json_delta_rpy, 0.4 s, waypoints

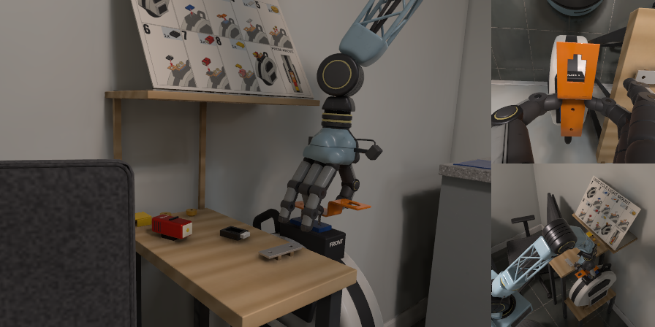R 630 -156 847, 2 2 -100, 24 97 2, 35, tips 0 -30 159, 30 95 176, 0 29 160, -30 96 176. Base. Camera 308 559 1059, 60 -79 -15, -79 -61 3

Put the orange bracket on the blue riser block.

{"arm": {"position": {"x": -0.7, "y": -5.6, "z": -10.0}, "rotation": {"roll": -0.6, "pitch": 0.1, "yaw": 0.1}, "grip": 0.14, "thumb": {"thumb_x": 0.0, "thumb_y": 11.4, "thumb_z": -5.3}, "index": {"index_x": 0.0, "index_y": -0.4, "index_z": 0.2}, "middle": {"middle_x": 0.0, "middle_y": -16.5, "middle_z": -7.1}, "ring": {"ring_x": 0.0, "ring_y": -0.4, "ring_z": 0.2}}, "base": {"forward": 0.1, "left": 0.0, "turn_left": 0.0}}
